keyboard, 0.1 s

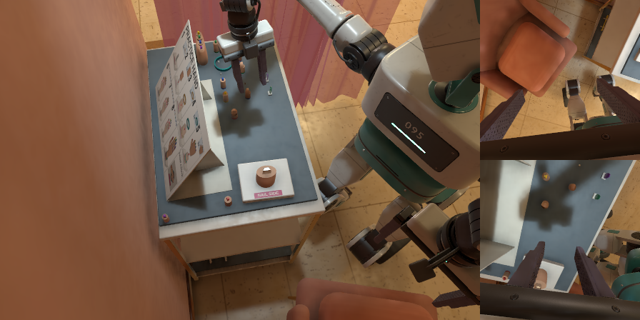R 22 769 631, 12 99 -10, 93 -8 35, 53. L 299 665 123, 0 100 0, -60 0 80, 128. Base. Camera 1742, -1 89 46, 100 1 0

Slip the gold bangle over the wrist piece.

R> a5 r2 w12 e3 z29
